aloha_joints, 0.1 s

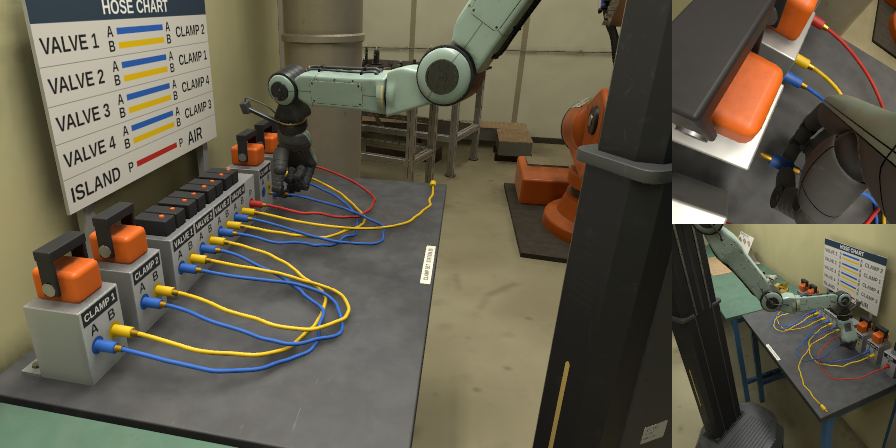R joints -40 25 64 -11 -84 85, 532 373 42, -26 34 -90, 67 -60 -42, 0, tips 22 47 127, 24 74 130, 8 55 75, -14 52 67. Torso joints 830. Base. Camera -587 653 462, 86 -32 -39, -35 -94 0
[-0.706, 0.435, 1.124, -0.199, -1.470, 1.489, 0.00, 0.022, 0.047, 0.127, 0.024, 0.074, 0.130, 0.008, 0.055, 0.075, -0.014, 0.052, 0.067, 0.830, 0.000, 0.000, 0.000]

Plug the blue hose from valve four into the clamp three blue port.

[-0.696, 0.394, 1.182, -0.186, -1.420, 1.430, 0.00, 0.023, 0.056, 0.123, 0.026, 0.064, 0.125, 0.008, 0.055, 0.075, -0.014, 0.052, 0.067, 0.830, 0.000, 0.000, 0.000]
